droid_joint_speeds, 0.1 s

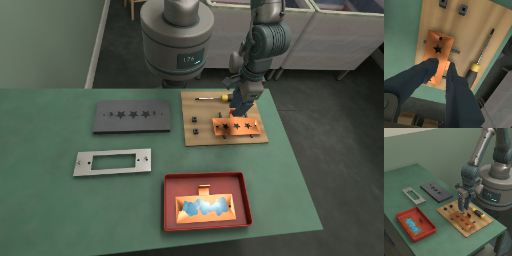R joints 6 32 107 -1 41 -73, 553 -54 90, -1 -1 -100, -93 38 0, 22. Torso joints 145. Base. Camera 818 -426 604, -41 33 -85, 47 88 11

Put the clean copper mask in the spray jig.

[-0.15, -0.03, 0.25, -0.04, -0.25, 0.14, 0.76, 0.000, 0.000, 0.000, 0.00]
